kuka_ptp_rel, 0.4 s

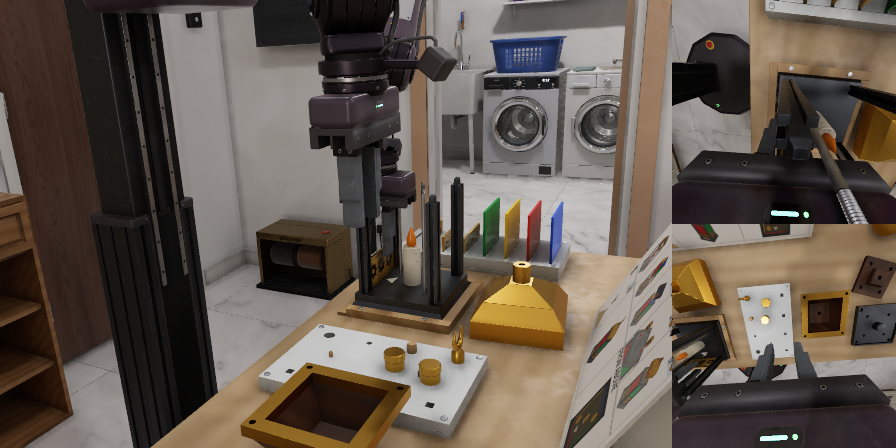R joints 88 48 -111 91 -67 -2 -46, 492 -265 206, 0 0 -100, 0 -100 0, 28. L joints 70 9 -120 81 -54 -15 73, 378 19 58, 0 0 -100, 100 0 0, 18. Torso joints 944. Base. Camera 758 -798 376, -47 83 -29, 88 47 -6

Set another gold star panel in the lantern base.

R: PTP_REL {A1 -0.19, A2 -0.05, A3 -0.06, A4 -0.14, A5 0.21, A6 -0.07, A7 -0.08}
L: PTP_REL {A1 7.73, A2 3.71, A3 4.63, A4 11.59, A5 -7.88, A6 1.57, A7 6.71}
SET_torso({t1 1.7})
